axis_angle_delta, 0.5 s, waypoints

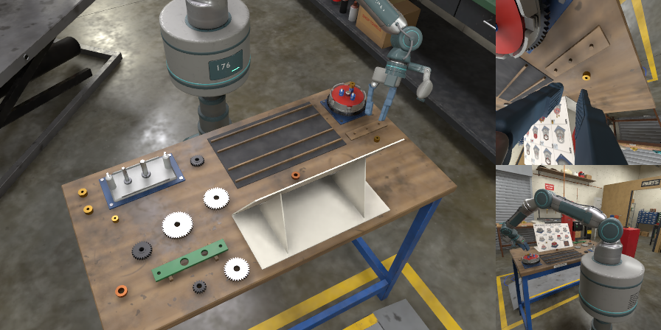R 709 261 81, 34 -50 -80, 85 53 3, 27. Base. Camera 1384 -624 1084, -55 32 -77, 52 86 -1

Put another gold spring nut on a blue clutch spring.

position: 3.3 -0.5 -2.3; rotation: -0.75 -0.36 0.56 10.7
base: 0.0 0.0 0.0
